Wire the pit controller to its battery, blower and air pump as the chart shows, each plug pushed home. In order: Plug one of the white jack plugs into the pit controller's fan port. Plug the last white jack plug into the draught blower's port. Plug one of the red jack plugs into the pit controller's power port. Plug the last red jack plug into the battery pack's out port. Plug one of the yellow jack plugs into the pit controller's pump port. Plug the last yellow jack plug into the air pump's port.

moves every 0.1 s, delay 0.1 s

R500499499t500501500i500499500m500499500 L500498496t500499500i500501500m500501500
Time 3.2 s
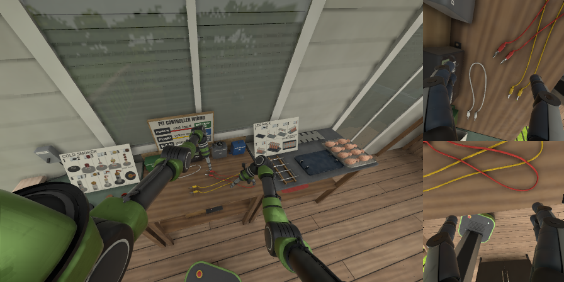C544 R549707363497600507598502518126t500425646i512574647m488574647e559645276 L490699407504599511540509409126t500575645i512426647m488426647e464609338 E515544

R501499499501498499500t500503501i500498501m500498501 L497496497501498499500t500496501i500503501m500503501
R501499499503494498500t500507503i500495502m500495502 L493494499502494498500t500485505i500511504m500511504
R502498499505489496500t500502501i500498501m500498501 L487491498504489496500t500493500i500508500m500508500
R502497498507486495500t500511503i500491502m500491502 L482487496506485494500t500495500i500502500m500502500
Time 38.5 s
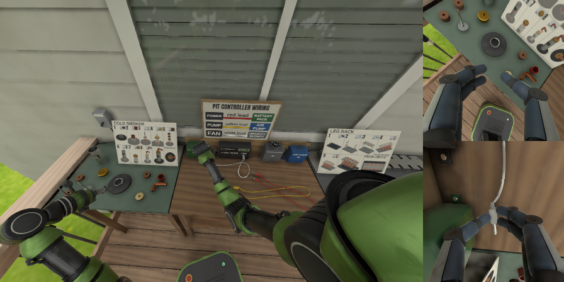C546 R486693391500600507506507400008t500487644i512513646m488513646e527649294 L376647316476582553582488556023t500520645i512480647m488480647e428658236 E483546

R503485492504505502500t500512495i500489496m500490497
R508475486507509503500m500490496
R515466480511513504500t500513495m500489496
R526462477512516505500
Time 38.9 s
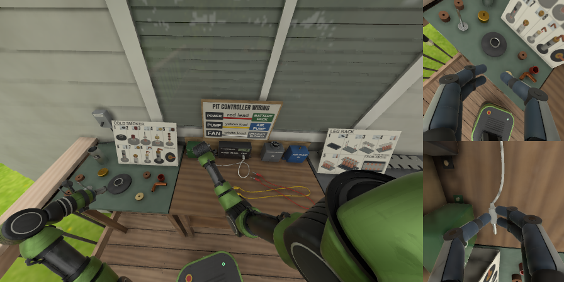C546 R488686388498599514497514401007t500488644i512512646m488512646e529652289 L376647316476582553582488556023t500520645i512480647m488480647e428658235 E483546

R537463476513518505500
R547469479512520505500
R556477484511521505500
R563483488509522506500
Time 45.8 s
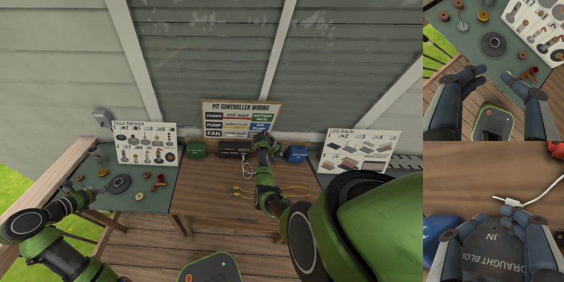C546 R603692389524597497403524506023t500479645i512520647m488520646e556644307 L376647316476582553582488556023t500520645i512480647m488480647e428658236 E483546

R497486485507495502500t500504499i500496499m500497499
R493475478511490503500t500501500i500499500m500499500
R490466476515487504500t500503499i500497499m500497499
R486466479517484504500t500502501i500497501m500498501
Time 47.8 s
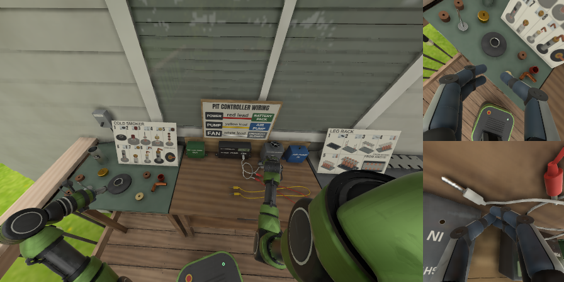C546 R585698389486582556412515455000t500496644i512503646m488504645e550659268 L376647316476582553582488556023t500520645i512480647m488480647e428658236 E483546

R501503498
R502501493
R503500486
R504500480
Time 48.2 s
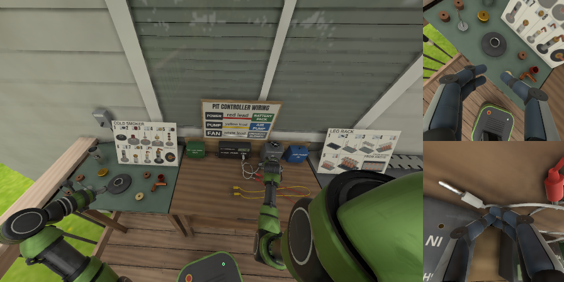C546 R586700388486582556412516455000t500496644i512502646m488504645e550659268 L376647316476582553582488556023t500520645i512480647m488480647e428658236 E483546

R504500478
R504500477
R504500477
R505500477
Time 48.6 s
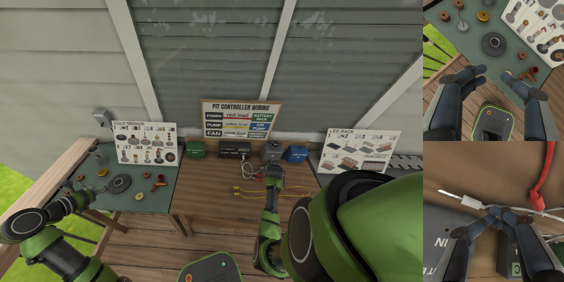C546 R587700382486582556412516455000t500496644i512502646m488504645e549659263 L376647316476582553582488556023t500520645i512480647m488480647e428658236 E483546

R504500477
R504500477
R504500477
R505500478
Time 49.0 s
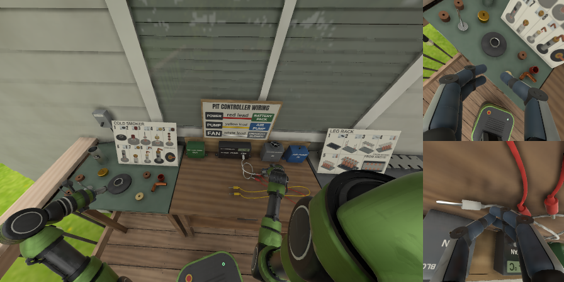C546 R588700373486582556412516455000t500496644i512502646m488504645e546659255 L376647316476582553582488556023t500520645i512480647m488480647e428658236 E483546

R504498480
R504491485t500502499i500498499m500499500
R502483492t500498500i500503500m500503500
R501483498497503501500t500490501i500511500m500510501
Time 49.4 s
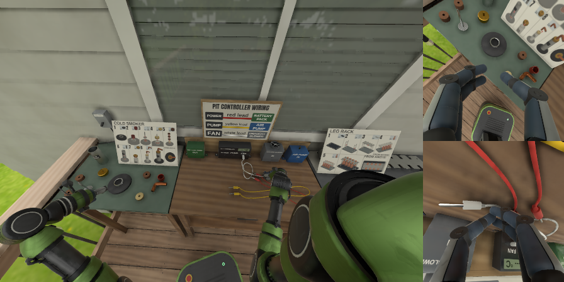C546 R589698368486582556412515455000t500495644i512503646m488504646e544659252 L376647316476582553582488556023t500520645i512480647m488480647e428658236 E483546

R500487502494507501500t500494501i500507500m500505501
R500492505490512501500t500490501i500510501m500509501
R499495506487515501500t500495501i500505501m500505501
R500495507485517501500t500494500i500507500m500506500
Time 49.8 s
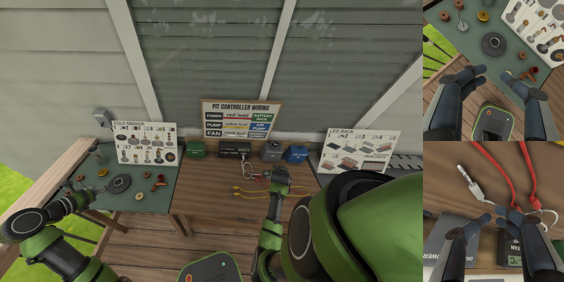C546 R589695369489586551409511461009t500486645i512512646m488512647e545659254 L376647316476582553582488556023t500520645i512480647m488480647e428658236 E483546

R500496507485518501500i500504500m500504500
R500496508485518501500t500496500i500505500m500505500
R500496507484518502500t500496500i500504500
R500496508484518502500m500503500
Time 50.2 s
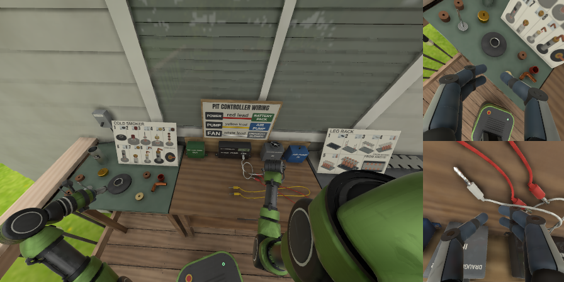C546 R589694372497594535402504481021t500481645i512518647m488518647e550659267 L376647316476582553582488556023t500520645i512480647m488480647e428658236 E483546

R500496507484518502500
R500496508484518501500
R500496507484518501500
R500496507485518501500
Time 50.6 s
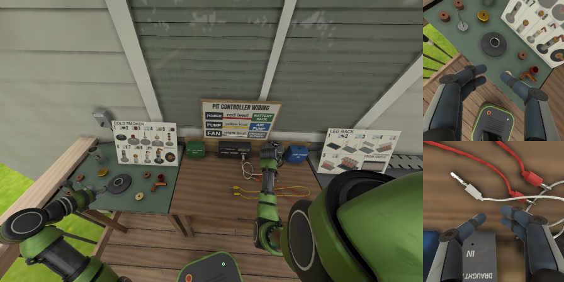C546 R589693374500598518400500502024t500479645i512520647m488520647e552656282 L376647316476582553582488556023t500520645i512480647m488480647e428658236 E483546

R500496507486517501500
R500496506487514501500
R500496504490511501500
R500497502493507501500
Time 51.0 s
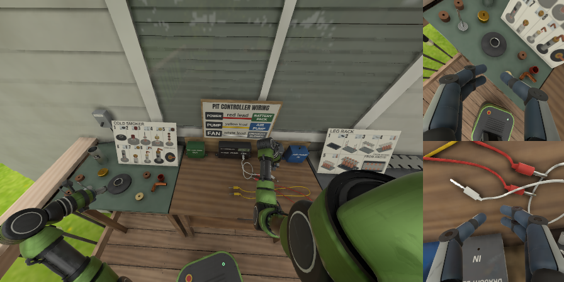C546 R589692375501600504402500517024t500479645i512520647m488520647e554653291 L376647316476582553582488556023t500520645i512480647m488480647e428658236 E483546

hold
hold
hold
hold
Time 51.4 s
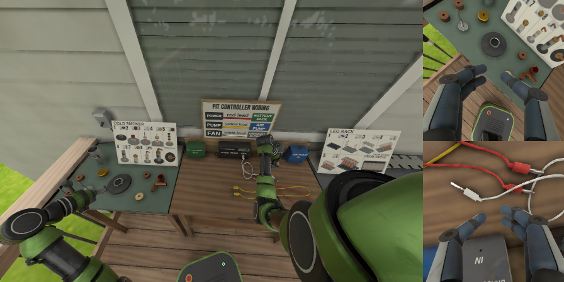C546 R589692376500600500402500522024t500479645i512520647m488520647e555650296 L376647316476582553582488556023t500520645i512480647m488480647e428658236 E483546

R500498499 L500498499
R501493499e500494501 L500494499e499494501
R501486499e500486501 L500486499e499487501
R500478499e500478501 L500478499e499479501
R500471499e500474501 L500471499e498474502
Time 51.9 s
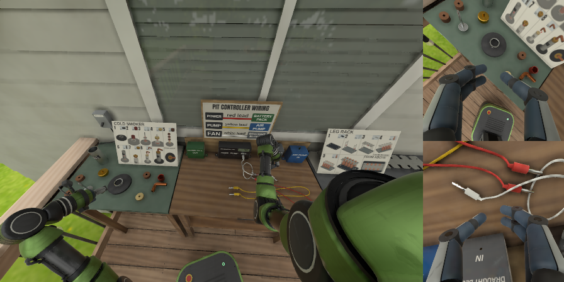C546 R589691376500600500402500522024t500479645i512520647m488520647e555650296 L376647316476582553582488556023t500520645i512480647m488480647e428658236 E483546

R500468499e500472502 L500468499e497472503
R500467499e500472502 L500467499e497472503
R500469499e500472501 L500469499e498472502
R500471499e500472501 L500471499e499472501
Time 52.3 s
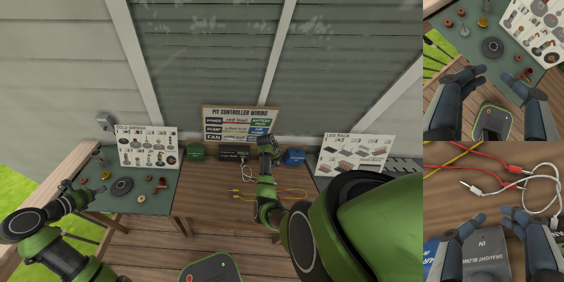C546 R589690376500600500402500522024t500479645i512520647m488520647e555650296 L376646316476581553582488556023t500520645i512480647m488480647e427658236 E483546

R500472499e500472501 L500472499e500472500
R500472499e500472501 L500472498e500472500
R500473499e500472501 L500473498e500472500
R500472499e500472501 L500472498e500472500
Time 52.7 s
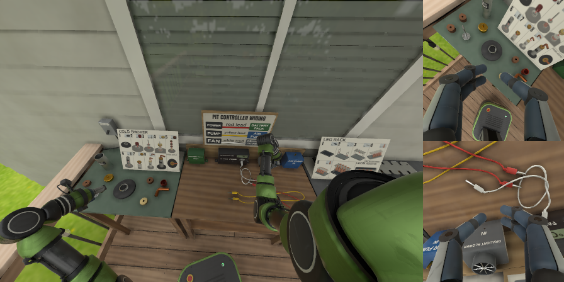C546 R589690376500600500402500522024t500479645i512520647m488520647e555650296 L376645316476582553582488556023t500520645i512480647m488480647e427658236 E483546

R500472499e500472501 L500473499e500472500
R500472499e500472501 L500472499e500472500
R500472499e500472500 L500473499e500472500
R500475499e500472500 L501475499e502473499
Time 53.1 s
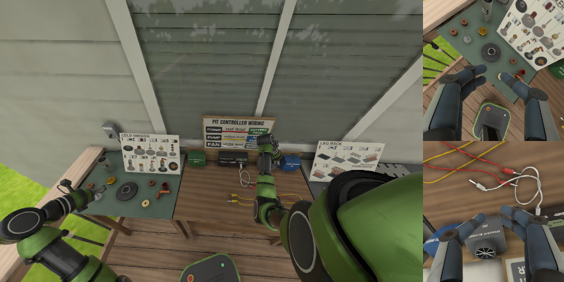C546 R589690376500600500402500522024t500479645i512520647m488520647e555649296 L376646316476582553582488556023t500520645i512480647m488480647e427657236 E483546

R500481498e500475499 L501481499e503476498
R500489498e500484500 L500488499e503484498
hold
L500498499
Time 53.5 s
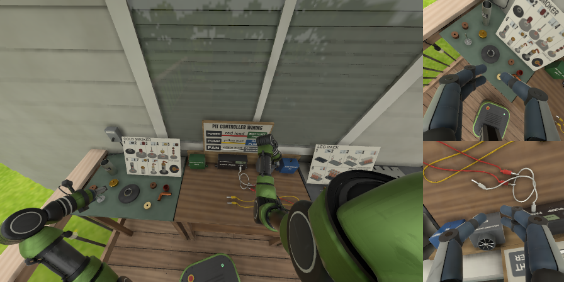C546 R589692376500600500402500522024t500479645i512520647m488520647e555650296 L376647316476582553582488556023t500520645i512480647m488480647e428658236 E483546

hold
hold
R501500499503504500500
R502502498506508500500
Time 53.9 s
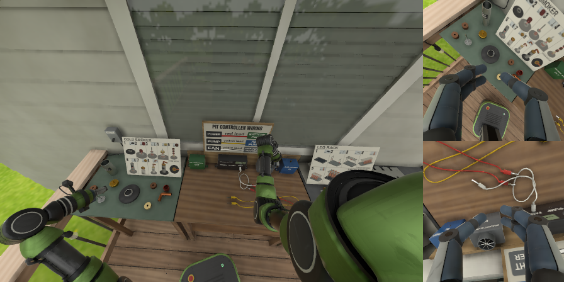C546 R589692376500600500403500522024t500479645i512520647m488520647e555651296 L376647316476582553582488556023t500520645i512480647m488480647e428658236 E483546

R502505496509513501500
R503507496511517501500 L500499498
R503509495513519501500
R503509495514521501500
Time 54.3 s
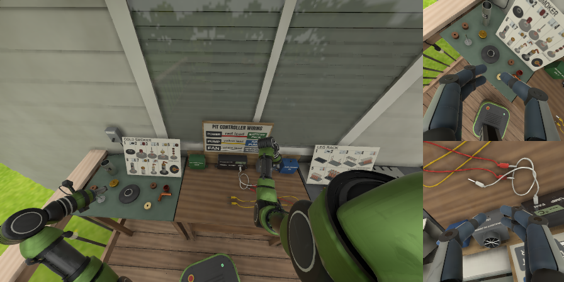C546 R590694375501599512408496538024t500479645i512520647m488520647e555652292 L376647316476582553582488556023t500520645i512480647m488480647e428658236 E483546

R502509495514521502500
R503509495514521502500
R503509495513521502500
R503510494513521502500
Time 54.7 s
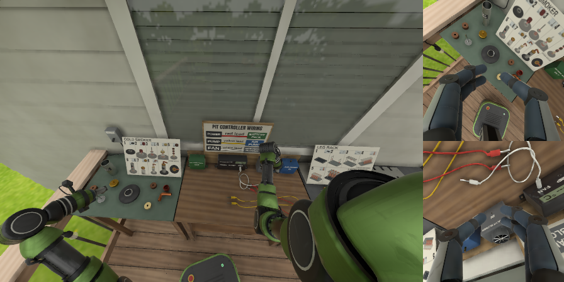C546 R591698374504596527420487558024t500479645i512520647m488520647e554654287 L376647316476582553582488556023t500520645i512480647m488480647e428658236 E483546

R503510494513522503500
R503510494513522503500
R503510494512522503500
R504510494511522504500
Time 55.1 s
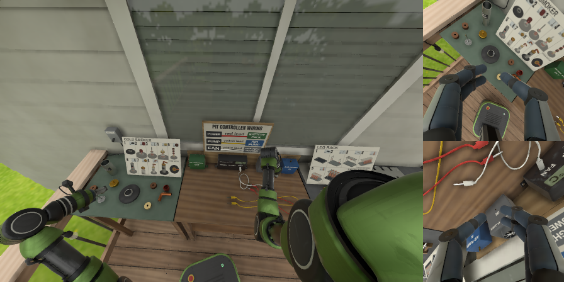C546 R592700373509592538434477572024t500479645i512520647m488520647e553656283 L376647316476582553582488556023t500520645i512480647m488480647e428658236 E483546

R504510494510523504500
R504510493510523505500
R504511493509523506500
R505511493508523506500
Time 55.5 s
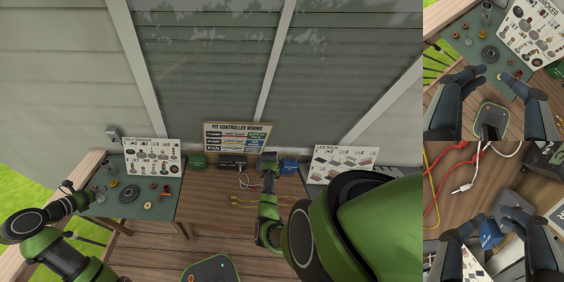C546 R593704372516588545456465583024t500479645i512520647m488520647e553657279 L376647316476582553582488556023t500520645i512480647m488480647e428658236 E483546

R505511493506523507500
R505511492505523508500
R505511492504523509500
R505512492503524509500
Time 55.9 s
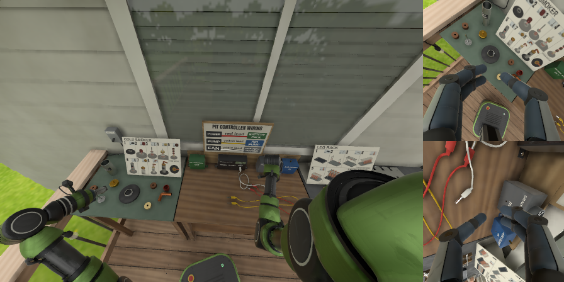C546 R595708370521586547485455588024t500479645i512520647m488520647e553657277 L376647316476582553582488556023t500520645i512480647m488480647e428658236 E483546

R505512492502524509500
R505512493501524509500
R505512493500523509500
R504512494499523510500
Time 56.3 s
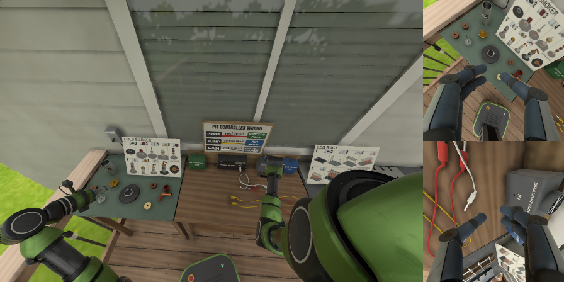C546 R597713367525587542514454587024t500479645i512520647m488520647e555657278 L376647316476582553582488556023t500520645i512480647m488480647e428658236 E483546

R504513494498523510500
R503513495496522511500
R503514496495522511500
R503514497493521511500
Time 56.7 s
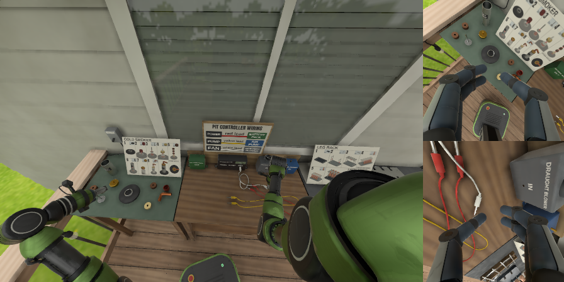C546 R598717366524591533541460582024t500479645i512520647m488520647e558655283 L376647316476582553582488556023t500520645i512480647m488480647e428658236 E483546

R502516498492521512500
R502516500491519512500
R502516501490518513500
R501516502489516513500
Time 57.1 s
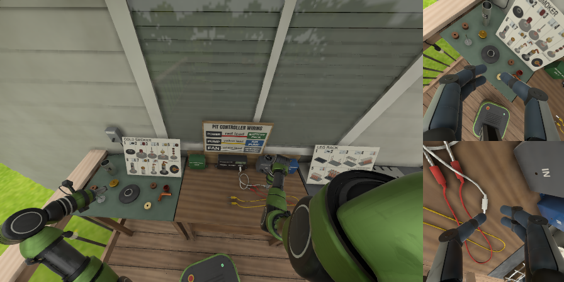C546 R598723365517597519564475573024t500479645i512520647m488520647e563652291 L376647316476582553582488556023t500520645i512480647m488480647e428658236 E483546

R500513502489513512500
R500510501490510510500
R499507500492508508500
R499504499495506506500
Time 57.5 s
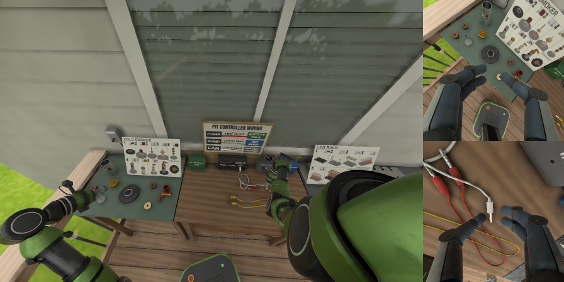C546 R598727366507600506575491565024t500479645i512520647m488520647e569645300 L376647316476582553582488556023t500520645i512480647m488480647e428658236 E483546

hold
R500500499499501502500
hold
R500499499
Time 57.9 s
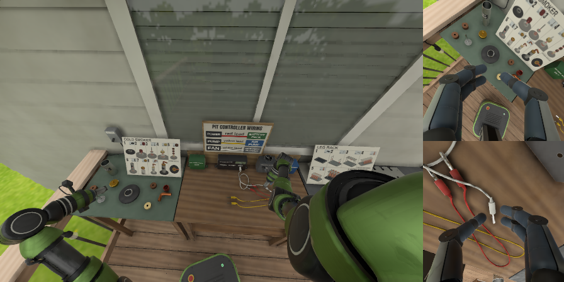C546 R598728366503600503577495563024t500479645i512520647m488520647e571644302 L376647316476582553582488556023t500520645i512480647m488480647e428658236 E483546

hold
hold
R500508498
R500516498
R500521498
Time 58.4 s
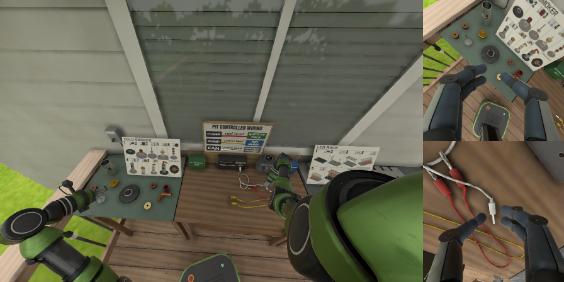C546 R598729366503600503577496564024t500479645i512520647m488520647e571643303 L376647316476582553582488556023t500520645i512480647m488480647e428658236 E483546

R500520498
R500518499
R500515499500499500500
R500510499
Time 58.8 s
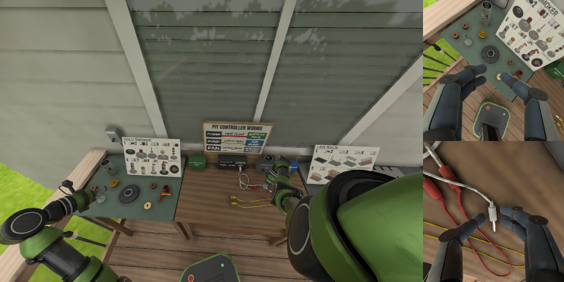C546 R598737365503600503577496564024t500479645i512520647m488520647e574639308 L376647316476582553582488556023t500520645i512480647m488480647e428658236 E483546

R500505499
hold
Rt500504500i500496500m500496500
Ri500495500m500495500
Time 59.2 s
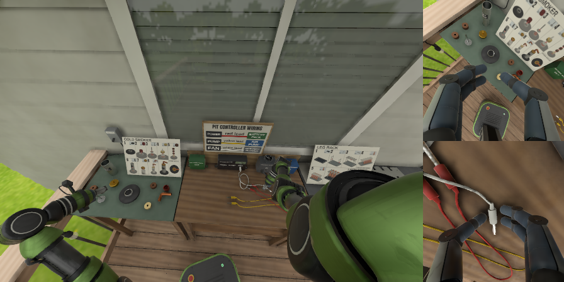C546 R598738366503600503577496564024t500479645i512520647m488520647e575638310 L376647316476581553582488556023t500520645i512480647m488480647e428658236 E483546

Rt500504500m500495500
Rt500504500i500495500m500495500
Rt500504500i500495500m500495500
Rt500504500i500495500m500495500
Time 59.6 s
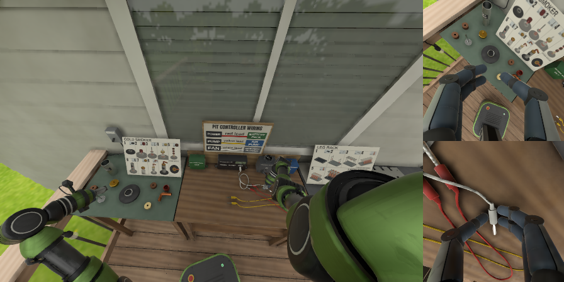C546 R598738366503600502577496564013t500483645i512513647m488513647e575638310 L376647316476582553582488556023t500520645i512480647m488480647e428658236 E483546

Rt500504500i500495500m500495500
Rt500501500i500499500m500499500
Rt500504498i500497498m500497498
Rt500507497i500495497m500495497
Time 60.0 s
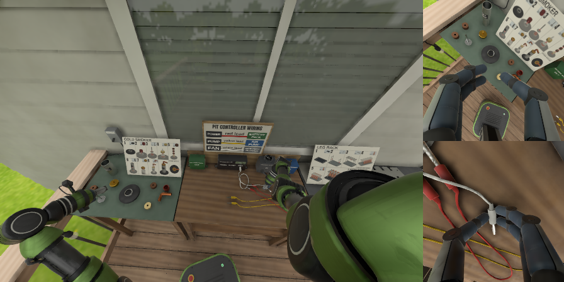C546 R598738366503600503577496564011t500484646i512512647m488512647e575638310 L376647316476582553582488556023t500520645i512480647m488480647e428658236 E483546

Rt500508497i500494497m500493497
Rm500494498
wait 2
R500499498
R500491498
R500482498
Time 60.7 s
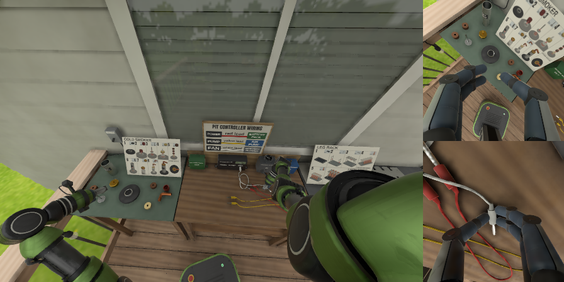C546 R598738366503600503577496564009t500485645i512511646m488511646e575639309 L376647316476582553582488556023t500520645i512480647m488480647e428658236 E483546

R500474499
R499473498
R499480498
hold
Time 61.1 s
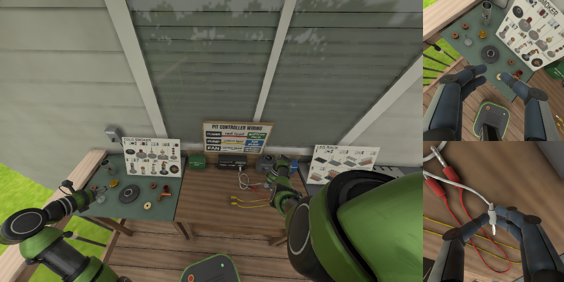C546 R598732365503600503577496564009t500485645i512511646m488511646e572642304 L376647316476582553582488556023t500520645i512480647m488480647e428658236 E483546

hold
R500498499
hold
hold
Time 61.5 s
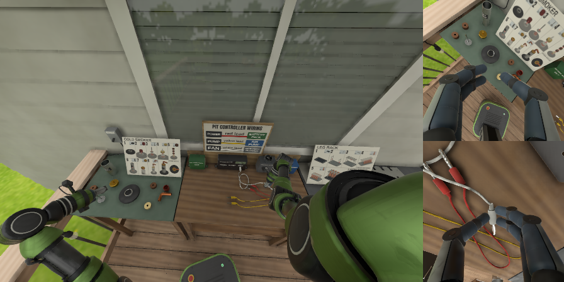C546 R598729365503600503577496564009t500485645i512511646m488511646e571643303 L376647316476582553582488556023t500520645i512480647m488480647e428658236 E483546

R500497497502498497500
R500495496505496494500
R501492493508493491500
R501489489511490489500
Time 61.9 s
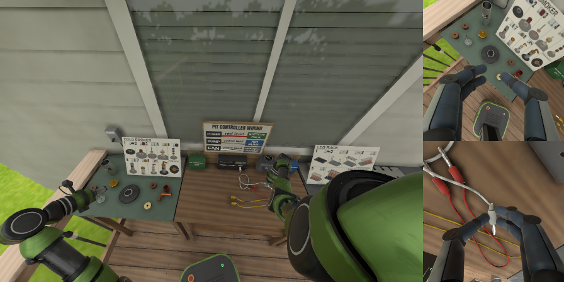C546 R598728365507600506575491566009t500485645i512511646m488511646e568647299 L376647316476582553582488556023t500520645i512480647m488480647e428658235 E483546

R502486488512487487500t500506498i500495499
R502483488511485487500
R503480491510483487500m500495498
R504478493508482487500i500495498
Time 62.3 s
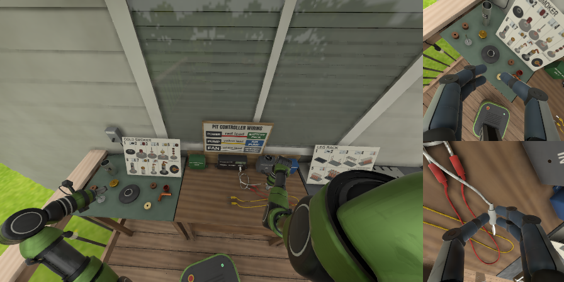C546 R599725362517597518564475573009t500485645i512511647m488511646e563652289 L376647316476582553582488556023t500520645i512480647m488480647e428658236 E483546

R505477496507480488500
R505475498505479489500
R505474500504479489500
R504474501502479489500
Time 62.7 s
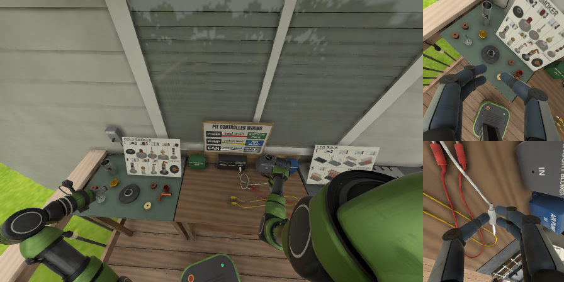C546 R601717361525592531543461582009t500485645i512511647m488511646e558656280 L376647316476582553582488556023t500520645i512480647m488480647e428658236 E483546

R504473502501479489500
R504473502500479490500
R504472503499479490500
R503471504498478490500
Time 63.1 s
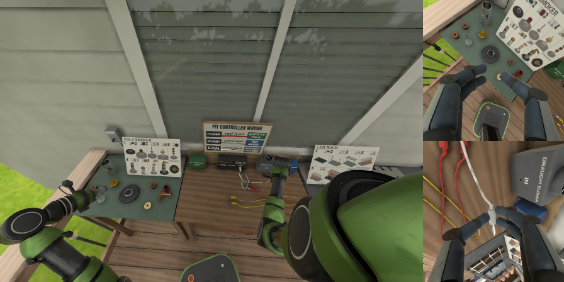C546 R602709362527588539517456588009t500485645i512511647m488511646e555657277 L376647316476582553582488556023t500520645i512480647m488480647e428658236 E483546

R503471504497478490500
R503471504497479490500
R503471504496479490500
R502471504496479489500
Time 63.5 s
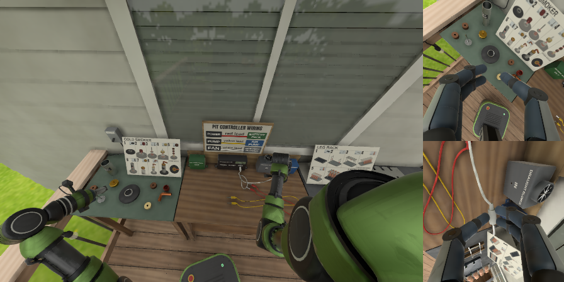C546 R603699364526586543490458590009t500485645i512511647m488511646e555657277 L376647316476582553582488556023t500520645i512480647m488480647e428658236 E483546

R501471504496479489500
R501471504495479489500
R502471504495479490500
R502471504495480490500
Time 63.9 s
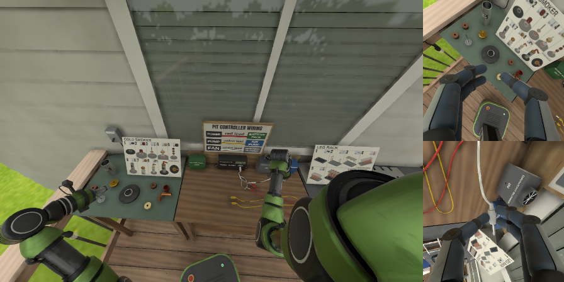C546 R604689366526585545460467586009t500485645i512511647m488511646e554657277 L376647316476582553582488556023t500520645i512480647m488480647e428658236 E483546

R501475504496483492500
R501480503497487493500
R501487501498492496500
R501493500
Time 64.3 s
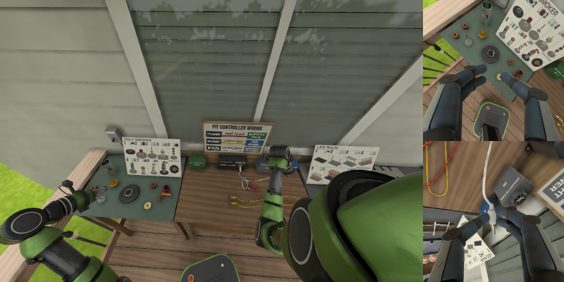C546 R604682367525585546443475578009t500485645i512511647m488511646e554657278 L376647316476582553582488556023t500520645i512480647m488480647e428658236 E483546

R500497499500498499500
hold
hold
hold
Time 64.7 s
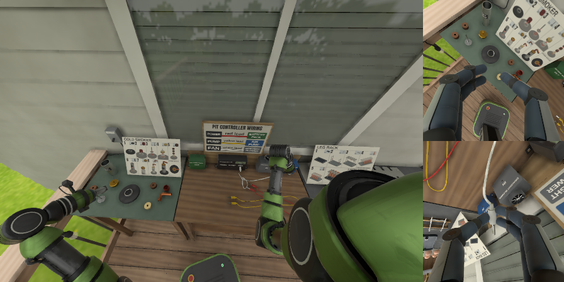C546 R604680367525585546440477576009t500485645i512511647m488511646e554657278 L376647316476582553582488556023t500520645i512480647m488480647e428658236 E483546

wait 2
R500502499 L500502499
R500507499e500507501 L500507499e500507500
R500514499e500515501 L500514499e500515501
R500522499e500523501 L501522498e500523500
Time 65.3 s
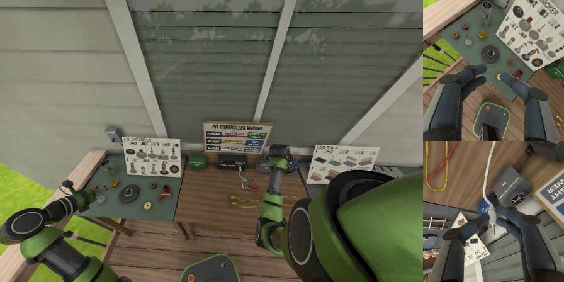C546 R604680368525585546440476576009t500485645i512511647m488511646e554658278 L376648316476581553582488556023t500520645i512480647m488480647e428659236 E483546

R500529499e500526500 L500529499e501527499
R500532499e500528500 L500532499e503528498
R500531499e500528500 L500531499e502528499
R500528499e500528501 L500528498e500528500
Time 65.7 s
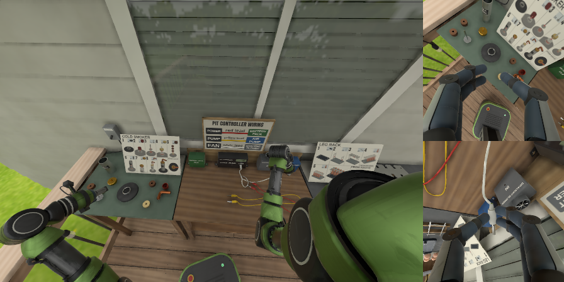C546 R604682367525585546440477576009t500485645i512511647m488511646e554658278 L376649316476582553582488556023t500520645i512480647m488480647e429659235 E483546

R501528499e500528501 L500528498e500528500
R500528499e500528501 L500528499e500528500
R500527499e500528501 L500528499e500528500
R500526499e500528501 L500526499e499528501
